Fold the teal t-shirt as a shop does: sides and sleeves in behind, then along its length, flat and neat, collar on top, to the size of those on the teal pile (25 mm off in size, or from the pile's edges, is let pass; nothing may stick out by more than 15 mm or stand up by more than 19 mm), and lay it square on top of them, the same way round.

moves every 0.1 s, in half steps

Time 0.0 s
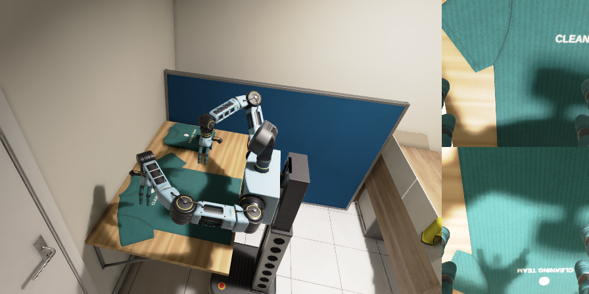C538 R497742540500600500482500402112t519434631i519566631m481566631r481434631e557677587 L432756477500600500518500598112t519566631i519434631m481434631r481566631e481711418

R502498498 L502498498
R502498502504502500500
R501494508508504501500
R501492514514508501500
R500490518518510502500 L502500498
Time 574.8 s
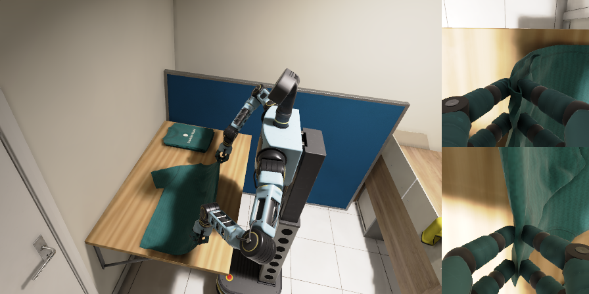C538 R523779573481598503404481518000t518495632i519511632m481510633r481493633e575682618 L497779431480598504403480517000t519508631i519492632m481491632r481507632e546692372

R547550492500500498500 L545550492
R545548492 L545548492498500496500
R543548492500500498500 L543546494
R541546493 L543546494
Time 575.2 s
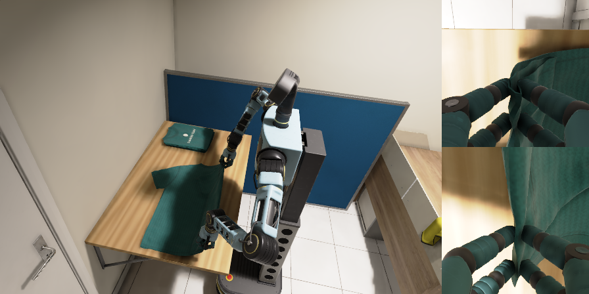C538 R530788571482598503403481518000t518495632i519511632m481510633r481493633e575685618 L504788429482598503403482517000t519508631i519492632m481491632r481507632e549695372

R539544493 L539544493
R537542493 L537542491
R535540493 L535540493500500502500
R535538493500500502500e490516495 L533538493
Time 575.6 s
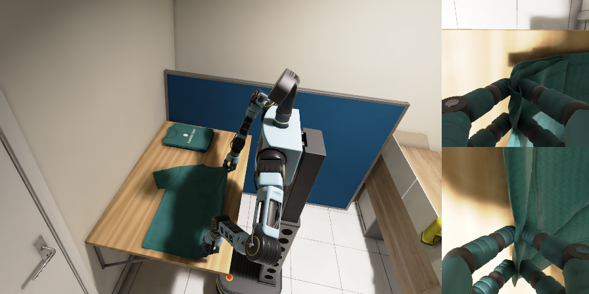C538 R536796570482598504403482518000t518495632i519511632m481510633r481493633e574689617 L510795428482598503403482517000t519508631i519492632m481491632r481507632e551697372

R533536495 L533536495502500504500
R529534494 L531534495
R528532496500500502500 L529532494
R524530496 L522530506502502502500e523524510
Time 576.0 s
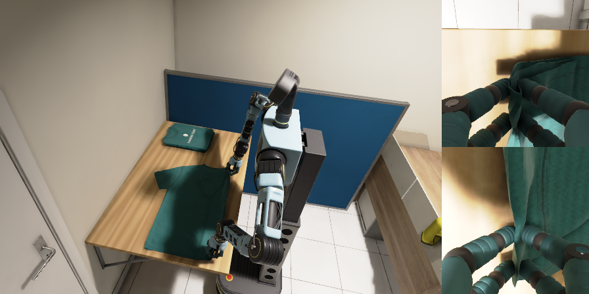C538 R541802570480598503404480518000t518495632i519511632m481510633r481493633e573692616 L515801427480598503404480517000t519508631i519492632m481491632r481507632e554699373

R525526494500498502500 L511526535506506504500e587566533
R520522496 L515522509502502502500e662582560
R516516497500500502500 L520516478498498500500e658562557
L521508460
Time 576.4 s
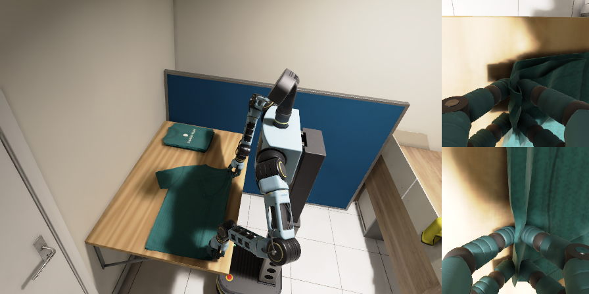C538 R544805569479598503404479517000t518495632i519511632m481510633r481493633e573694615 L517805429480598505404479518000t519508631i519492632m481491632r481507632e573710380

hold
hold
L498500498498498500500
hold
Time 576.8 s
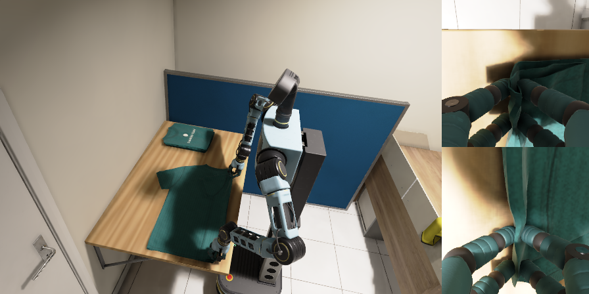C538 R544806569479598503404479518000t518495632i519511632m481510633r481493633e573694615 L518805427480598504404480517000t519508631i519492632m481491632r481507632e578711382

hold
hold
hold
R500500500t500532476i500455464m500456463r500544461 L500500500r500458464
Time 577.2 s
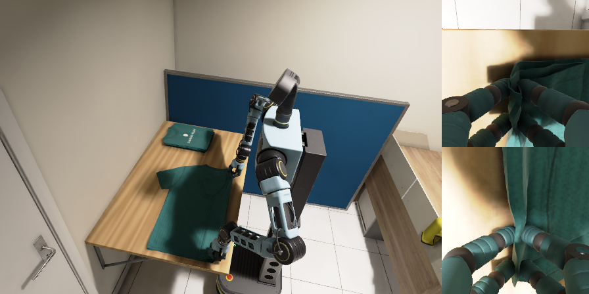C538 R544805569479598503404479518000t518495632i519511632m481510633r481493633e573694615 L518805427480598504404479517000t519508631i519492632m481491632r481507632e578711382

R498500500500500498500t500522485i500466476m500466476r500533475 L498502500t500480487i500533476m500533476r500469476
R496500500t500499496i500491493m500492493r500506493 L496502500t500500497i500507493m500507493r500494493
R496502500500500498500t500482499i500511498m500513498r500485498 L496502500498500498500t500515500i500486499m500486499r500515499
R498502500500500498500t500480500i500516500m500517499r500481499 L496502502t500517501i500482500m500482500r500518500
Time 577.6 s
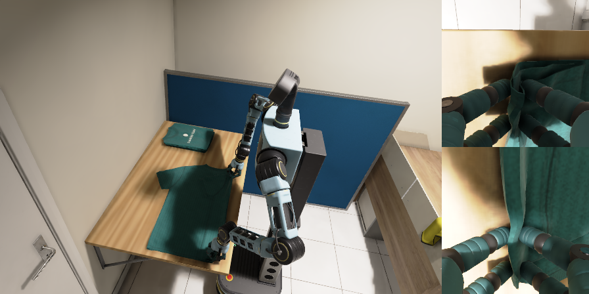C538 R543806569480598503404480517012t518485631i519514630m481514630r481487631e572695615 L517806427480598503404480517012t519516630i519487630m481487630r481513630e578712382

R498502500500500498500t500481500i500518501m500518500r500480500 Lt500517502i500480501m500480501r500519501
R498500500500500498500t500493500i500509501m500509501r500490500 L498502502500500498500t500507500i500490500m500490500r500510500
R498500500500500498500t500499500i500502500m500502500r500497500 L496502502t500501500i500497500m500498500r500502500
R498502500500500498500r500501500 L496500500500500498500i500501500
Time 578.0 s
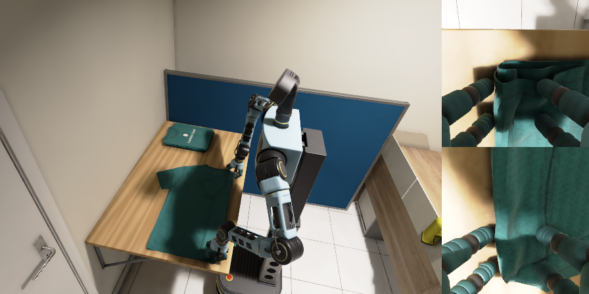C538 R543806569481598503403481517036t518474631i519526631m481526631r481474631e571695614 L517806427481598503403481517036t519526631i519474631m481474631r481526631e577712383

R498502502t500501500m500499500 L496500500
R496502502500500498500 L496500500500500498500t500499500
L498502500
R506500499498500496500 L504502500498500496500
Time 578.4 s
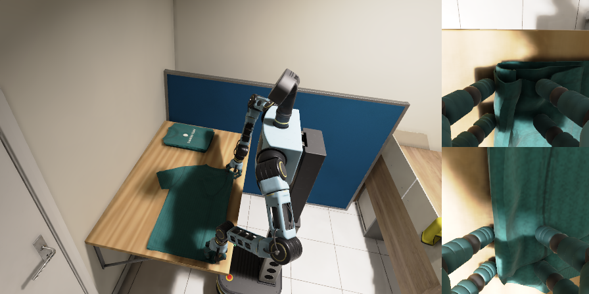C538 R542806569483598503403482518035t518474631i519525631m481525631r481475631e571695614 L516806427483598503403482517034t519525631i519475631m481475631r481525631e576713383

R514500497499500494500 L512502497499500494500
R520500496499500494500 L520500496499500492500
R525500494499500492500 L525500494499500492500
R527500494499500492500 L527500494499500492500
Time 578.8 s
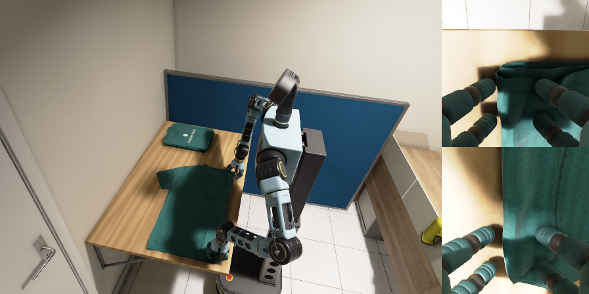C538 R545806569487599503403486518035t518474631i519525631m481525631r481475631e571695614 L519807427487599502402487517034t519525631i519475631m481475631r481525631e576713383

R529500494499500492500 L527500494499500492500
R531500495499500492500 L531498495499500492500
R533498495499500492500 L533498495499500492500
R531498495499500490500 L529496494499500492500
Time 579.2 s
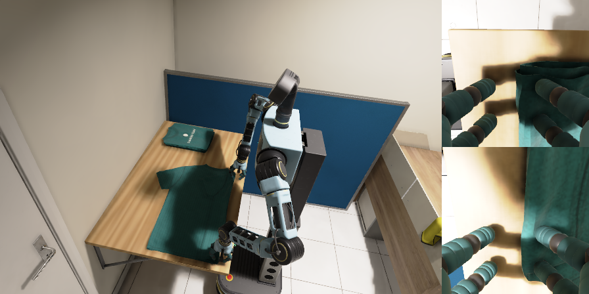C538 R551806568491600502402491518035t518474631i519525631m481525631r481475631e572695615 L524806426492600501402492517034t519525631i519475631m481475631r481525631e576711382

R524494496499500492500 L524496496499500492500
R516486497499500494500 L516486497499500494500
R510476497498500496500 L510478499499500494500
R506468499498500496500 L506468499
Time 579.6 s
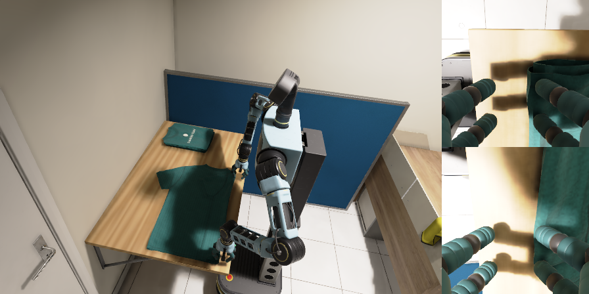C538 R554804567495600501402495518035t518474631i519525631m481525631r481475631e573693615 L527804425496600500402496518034t519525631i519475631m481475631r481525631e577709380

R502466498 L504466498
R500466500 L502464500500500498500
R498468500500500498500 L498466500
R496468500 L496468500500502498500
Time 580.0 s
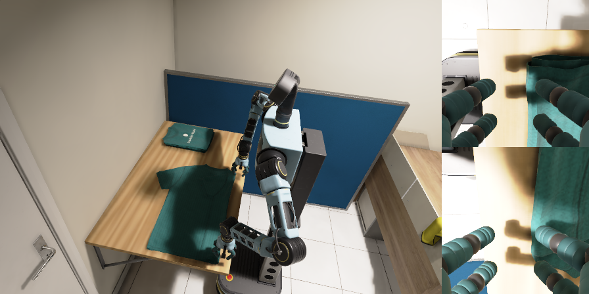C538 R553798567497600501402497518035t518474631i519525631m481525631r481475631e576690617 L527798425497600500402497518034t519525631i519475631m481475631r481525631e576706378

R496470500 L494470501500500498500
R494470501500500498500 L492472501498500496500
R492472501498500498500 L492472501
R490472503498500496500 L490474503
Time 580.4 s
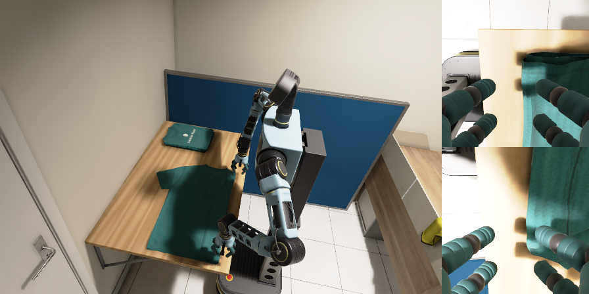C538 R552793567498600500402498518035t518474631i519525631m481525631r481475631e578687618 L526793425498600500402499518034t519525631i519475631m481475631r481525631e574704376

R488474503 L488474503
R486476503 L486476503500500498500
R486476501 L486476503
R486478503500500498500 L486478501
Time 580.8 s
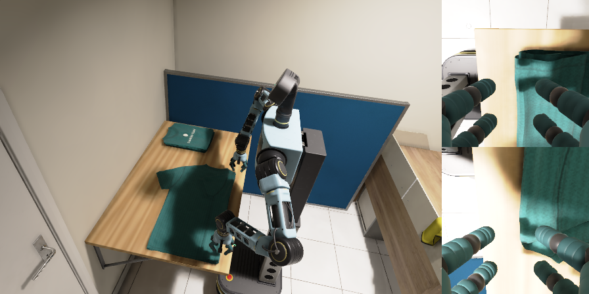C538 R550789568499600500402499518035t518474631i519525631m481525631r481475631e579684618 L523789426499600500402499518034t519525631i519475631m481475631r481525631e572703376

R486480503 L488480501
L490486501
hold
hold
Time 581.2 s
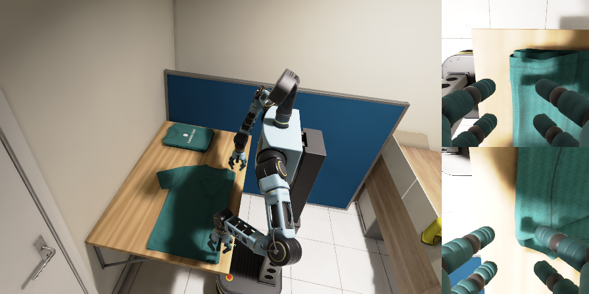C538 R548787568500600500402500518035t518474631i519525631m481525631r481475631e579683618 L521787426500600500402500518034t519525631i519475631m481475631r481525631e571703375

hold
hold
B503503504
B512511516
B522521529
